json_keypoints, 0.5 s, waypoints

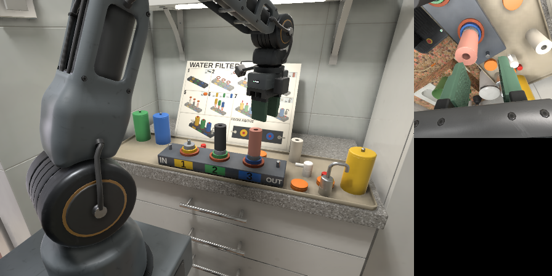R 457 -190 176, 1 0 -100, 91 -42 1, 40. Camera -133 -261 364, 85 33 -40, 36 -93 -2
{"arm": {"points": [455.6, -190.1, 295.6, 429.5, -177.2, 175.4, 484.2, -202.6, 175.9]}}

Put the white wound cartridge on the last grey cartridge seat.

{"arm": {"points": [551.5, -276.5, 211.6, 522.1, -262.9, 91.5, 581.4, -290.5, 91.7]}}
